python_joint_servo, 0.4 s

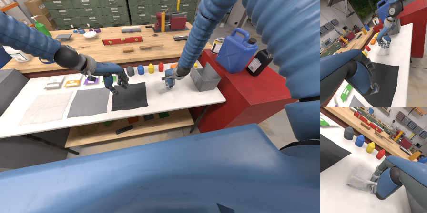R joints 118 -1 5 101 12 23 -11, 740 -218 826, 3 0 -100, 100 0 3, 10, tips 28 63 193, 37 96 197, 7 102 198, -22 103 194. L joints 132 22 21 114 22 3 -76, 638 149 970, 0 0 -100, -70 71 0, 43, tips 27 -41 198, 37 -109 200, 7 -109 200, -22 -110 194. Torso joints 319. Camera 94 -13 1473, 57 -11 -81, -19 -98 0
right.servo_j([2.054, -0.022, 0.079, 1.766, 0.213, 0.400, -0.190])
right.gripper.move(0.010)
right.move_thumb(0.028, 0.063, 0.193)
right.move_index(0.037, 0.096, 0.197)
right.move_middle(0.007, 0.102, 0.198)
right.move_ring(-0.022, 0.103, 0.194)
left.servo_j([2.310, 0.391, 0.363, 1.983, 0.378, 0.047, -1.319])
left.gripper.move(0.043)
left.move_thumb(0.027, -0.041, 0.198)
left.move_index(0.037, -0.109, 0.200)
left.move_middle(0.007, -0.109, 0.200)
left.move_ring(-0.022, -0.110, 0.194)
torso.move(0.319)

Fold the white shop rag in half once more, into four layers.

right.servo_j([2.054, -0.022, 0.079, 1.762, 0.214, 0.397, -0.190])
right.gripper.move(0.020)
right.move_thumb(0.027, 0.052, 0.196)
right.move_index(0.037, 0.097, 0.199)
right.move_middle(0.007, 0.101, 0.198)
right.move_ring(-0.022, 0.098, 0.194)
left.gripper.move(0.042)
left.move_middle(0.007, -0.110, 0.199)
